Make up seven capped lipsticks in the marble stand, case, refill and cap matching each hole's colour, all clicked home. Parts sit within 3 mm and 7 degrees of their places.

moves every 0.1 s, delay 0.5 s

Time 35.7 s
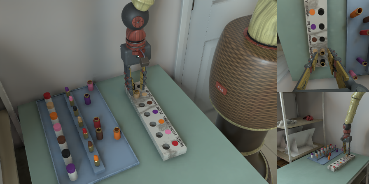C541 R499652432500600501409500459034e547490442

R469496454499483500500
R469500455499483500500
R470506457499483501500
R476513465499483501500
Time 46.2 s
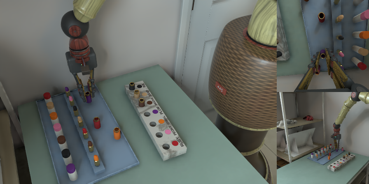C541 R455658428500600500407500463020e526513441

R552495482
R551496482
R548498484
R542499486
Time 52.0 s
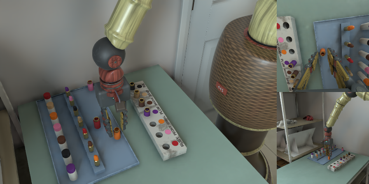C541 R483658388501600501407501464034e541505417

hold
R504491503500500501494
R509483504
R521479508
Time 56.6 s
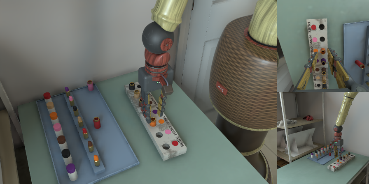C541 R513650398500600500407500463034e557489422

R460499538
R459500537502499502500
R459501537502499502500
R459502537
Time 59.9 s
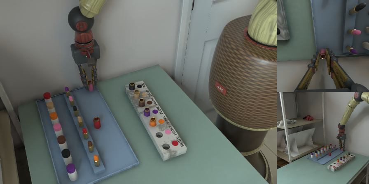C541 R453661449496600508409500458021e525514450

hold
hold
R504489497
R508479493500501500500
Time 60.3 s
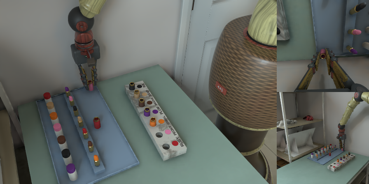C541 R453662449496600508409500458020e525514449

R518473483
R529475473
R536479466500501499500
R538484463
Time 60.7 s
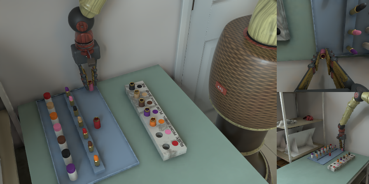C541 R453661448496600508409500458020e525514449

R539488462499501499500
R539490462
R539491462
R540493462499501499500
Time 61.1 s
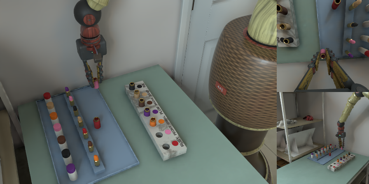C541 R462652440496600508409500459020e532505446

R540495462
R539496462
R540498462
R540499462499501499500
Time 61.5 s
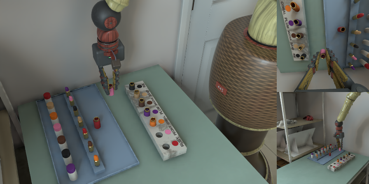C541 R478647424496600508408500460020e542496437

R540501462
R538503463
R534507468499501500500
R528510473
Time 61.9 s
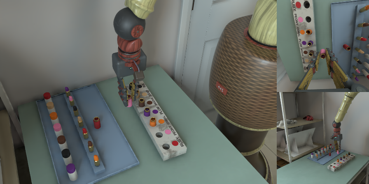C541 R498646406497600508408500461020e553490426

R518514484498501499500
R508514493
R502508499
R500502501
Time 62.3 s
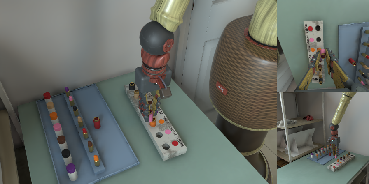C541 R512647392497600508408500462020e560489419

hold
hold
hold
hold
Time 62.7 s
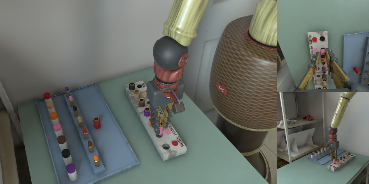C541 R519653386498600507407500463020e561492413

R500498502
R500498503
hold
hold
hold
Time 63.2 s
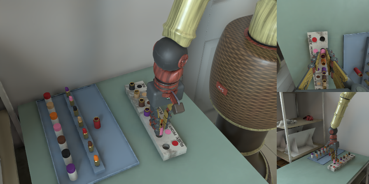C541 R519653386498600506407500463020e561493413

R500504501
R500509501
R501511501
R501509501
R501509501
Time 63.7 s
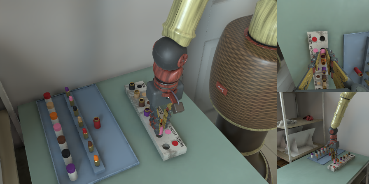C541 R518653386498600506407500463020e561493413

R500509501
R500504501
hold
hold
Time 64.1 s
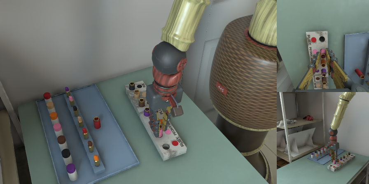C541 R518656386498600507407500463020e559495412

R500499502500500500514
hold
hold
hold
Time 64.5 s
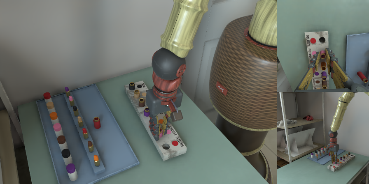C541 R518660386498600507407500463020e557498410

hold
hold
hold
hold
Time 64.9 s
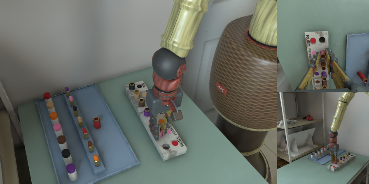C541 R518660386498600506407500463021e557498410

hold
R501488501
R501477501
R500470500
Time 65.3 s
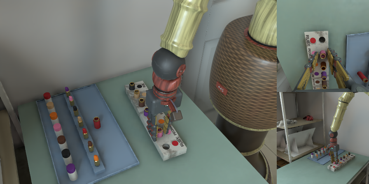C541 R518660386498600507407500463034e557498410

R498472502
R486480505500501500500
R472490509499502499500
R459497512499503499500
R451499514499503499500
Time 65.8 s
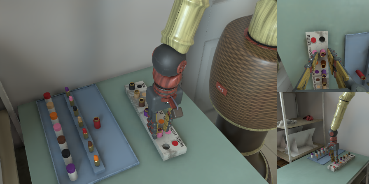C541 R518656386497600506407500463034e559494412

R448500515498502500500
R448500515498502500500
R449502516499502500500
R449503515499503501500
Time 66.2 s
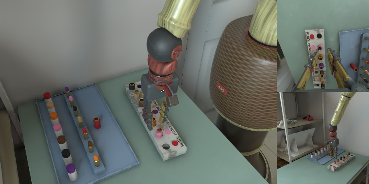C541 R513648387498600506407500464034e560491416

R453506514499503501500
R459507512499502501500
R471508509499502501500
R482507506498502501500
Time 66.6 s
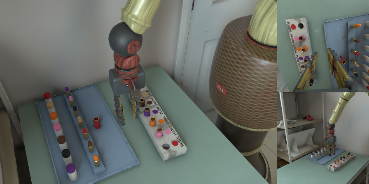C541 R491648393500600503405501468034e548497421

R493504503
hold
Re492502496
hold
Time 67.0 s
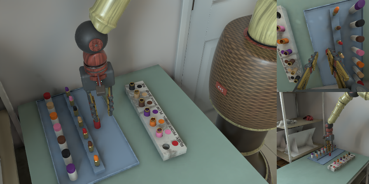C541 R470651398500600502404501471034e537506424

hold
R502508501
R503516500500500500481
R503519500
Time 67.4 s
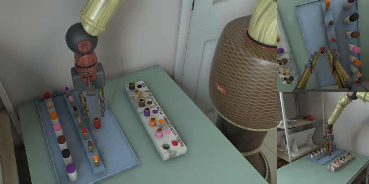C541 R465654400500600500404500473034e534509426

R501514500
R501507501
R501501501
hold
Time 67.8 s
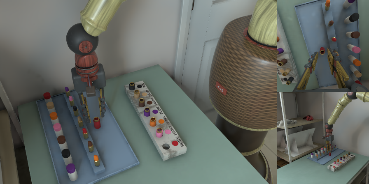C541 R465655399500600500404500473034e533509425

hold
hold
R500499501500500500494
hold
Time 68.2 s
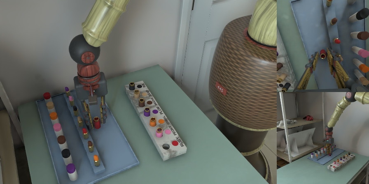C541 R466662399500600500404500473028e531514424

hold
R504491499
R510483497500499500500
R524480490500498500500
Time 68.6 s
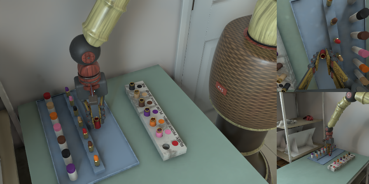C541 R466662399500600500404500473020e531514424

R539483484500498500500
R548487479500498500500
R551489478500498499500
R552493478500498499500
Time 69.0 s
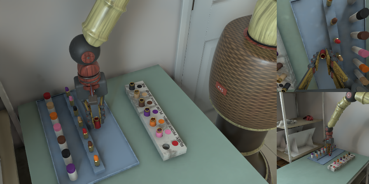C541 R466661399500600500404500473020e532513424

R551494478500498499500
R552495478500498499500
R551495478499498499500
R548498480499498499500
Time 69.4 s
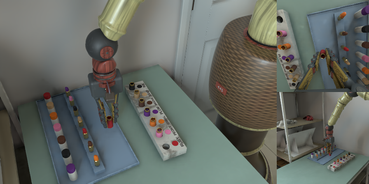C541 R480654393499600500405499470020e541503421

R543499482499498499500
R532501487500498499500
R521502492500498499500
R510501497
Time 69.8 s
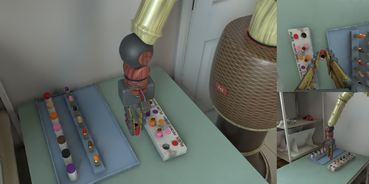C541 R502652383499600501405500467020e553496415

R503499500
hold
hold
R501504501
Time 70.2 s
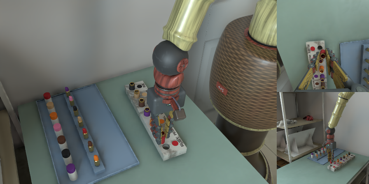C541 R520652375499600501407500464020e562493409

R501509501
R501511501
R500509501
R501509502
